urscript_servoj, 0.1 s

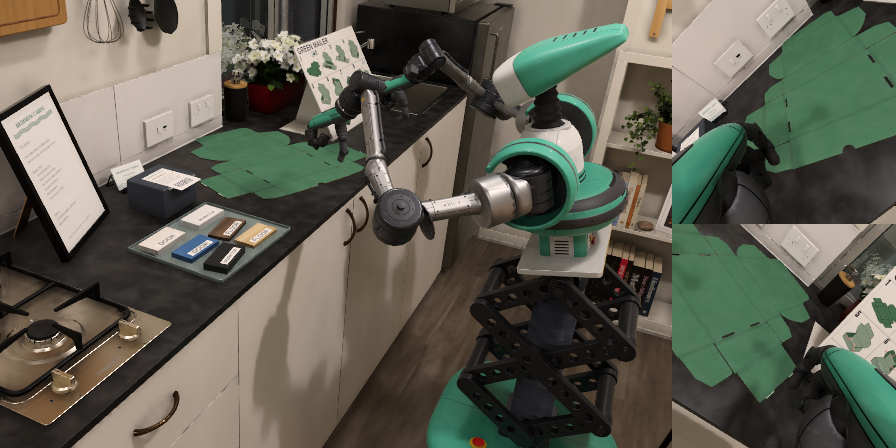R joints 98 44 -55 114 64 -103 57, 528 -138 1030, 0 -1 -100, 100 1 0, 32, tips 16 13 112, 16 77 108, 6 44 74, -10 40 67, -21 39 60. L joints 87 44 -43 107 59 -100 38, 568 174 1023, 0 0 -100, -99 13 0, 38, tips 15 -7 121, 16 -77 108, 6 -43 75, -10 -40 67, -21 -39 60. Torso joints 158. Base. Camera -61 1585 1631, 34 -82 -46, -91 -41 6
servoj([1.7033, 0.7760, -0.9583, 1.9957, 1.1088, -1.8051, 0.9896]) # right
rq_move(170) # right
set_thumb([0.016, 0.013, 0.112]) # right
set_index([0.016, 0.077, 0.108]) # right
set_middle([0.006, 0.044, 0.074]) # right
set_ring([-0.010, 0.040, 0.067]) # right
set_little([-0.021, 0.039, 0.060]) # right
servoj([1.5154, 0.7604, -0.7458, 1.8691, 1.0374, -1.7469, 0.6691]) # left
rq_move(154) # left
set_thumb([0.015, -0.007, 0.121]) # left
set_index([0.016, -0.077, 0.108]) # left
set_middle([0.006, -0.043, 0.075]) # left
set_ring([-0.010, -0.040, 0.067]) # left
set_little([-0.021, -0.039, 0.060]) # left
set_torso([0.158])
set_base([0.000, 0.000, 0.0000])

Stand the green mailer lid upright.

rq_move(184) # right
set_thumb([0.015, 0.018, 0.113]) # right
set_index([0.017, 0.071, 0.106]) # right
set_middle([0.007, 0.044, 0.073]) # right
set_ring([-0.010, 0.040, 0.065]) # right
set_little([-0.021, 0.039, 0.059]) # right
servoj([1.5136, 0.7578, -0.7472, 1.8692, 1.0309, -1.7404, 0.6714]) # left
rq_move(180) # left
set_thumb([0.015, -0.017, 0.108]) # left
set_index([0.016, -0.076, 0.107]) # left
set_middle([0.006, -0.043, 0.074]) # left
set_little([-0.021, -0.040, 0.060]) # left
